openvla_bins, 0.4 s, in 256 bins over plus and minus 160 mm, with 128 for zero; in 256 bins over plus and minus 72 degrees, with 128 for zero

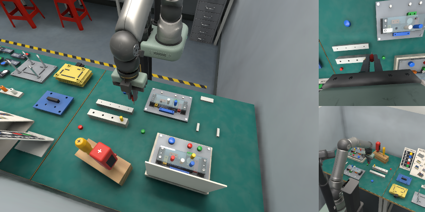R -104 -37 597, -4 56 83, 96 25 -12, 11. Base. Camera 1440, 4 -56 -83

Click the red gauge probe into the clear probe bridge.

199 106 144 128 128 128 1 128 128 128
